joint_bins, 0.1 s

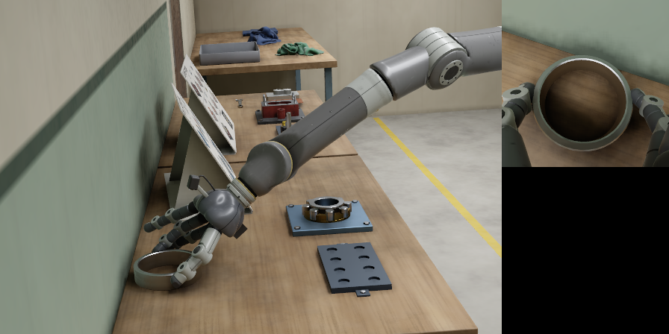R joints -46 82 -29 44 63 9 51, 857 527 33, 71 37 -60, 49 -87 4, 125, tips 0 -77 177, 30 118 162, 0 71 179, -30 118 163. Torso joints 819. Base. Camera 433 1893 612, 18 -95 -27, -98 -17 -6

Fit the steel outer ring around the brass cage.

129 123 132 133 128 126 124 185 128 132 127 128 126 130 128 125 127 128 127 129 128 128 128 128
